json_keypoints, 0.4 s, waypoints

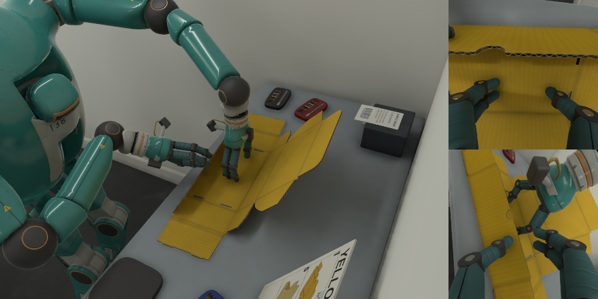R 489 -8 77, 86 22 -47, 52 -39 76, 32, tips 0 -25 145, 12 25 146, -12 24 146. L 573 51 19, 0 -1 -100, 27 96 -1, 75, tips 0 46 145, 12 -45 146, -12 -47 146. Base. Camera 741 -689 759, -20 72 -67, 98 20 -8
{"right": {"points": [386.0, -33.7, 133.9, 475.2, 2.3, 57.6, 502.1, -18.0, 97.3], "thumb": [0.0, -25.1, 144.7], "index": [11.5, 24.6, 146.2], "middle": [-11.5, 23.6, 146.5]}, "left": {"points": [572.6, 52.3, 138.7, 585.6, 96.9, 18.3, 560.0, 5.6, 19.1], "thumb": [0.0, 45.6, 145.2], "index": [11.5, -45.5, 146.1], "middle": [-11.5, -47.3, 146.2]}, "base": [0.0, 0.0, 0.000]}

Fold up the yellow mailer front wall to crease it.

{"right": {"points": [396.5, -43.6, 132.4, 479.4, -6.6, 47.5, 514.5, -33.1, 94.6], "thumb": [0.0, -33.9, 146.4], "index": [11.5, 27.6, 146.5], "middle": [-11.5, 28.0, 146.6]}, "left": {"points": [571.4, 53.5, 129.2, 583.8, 97.6, 8.9, 558.4, 8.0, 9.5], "thumb": [0.0, 45.2, 145.6], "index": [11.5, -44.4, 146.6], "middle": [-11.5, -45.5, 146.7]}, "base": [0.0, 0.1, 0.000]}
